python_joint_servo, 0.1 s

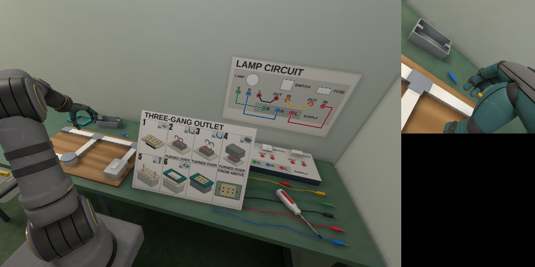R joints -52 21 -4 92 -41 59 82, 447 291 152, 1 -7 -100, 96 -26 3, 50, tips 13 8 104, 18 70 105, 3 70 105. Torso joints 492. Base. Camera -76 -296 600, 80 15 -58, 23 -97 8
arm.servo_j([-0.900, 0.361, -0.062, 1.606, -0.720, 1.021, 1.429])
arm.gripper.move(0.050)
arm.move_thumb(0.013, 0.008, 0.104)
arm.move_index(0.018, 0.070, 0.105)
arm.move_middle(0.003, 0.070, 0.105)
torso.move(0.492)
base.move(0.000, 0.000, 0.000)

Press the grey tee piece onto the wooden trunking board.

finish()
